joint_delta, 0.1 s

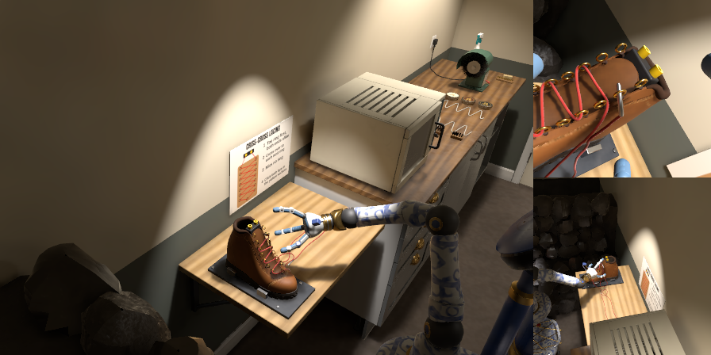R joints 58 22 42 107 91 50 -51, 644 -14 1012, 78 61 -14, 63 -74 25, 140, tips 0 -78 147, 68 39 147, -68 39 146. Torso joints 329. Base. Camera 121 1125 2038, 38 -75 -54, -87 -48 5

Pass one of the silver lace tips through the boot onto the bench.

R501501499498494510447500t500500500i500501500m500500500 B500500500
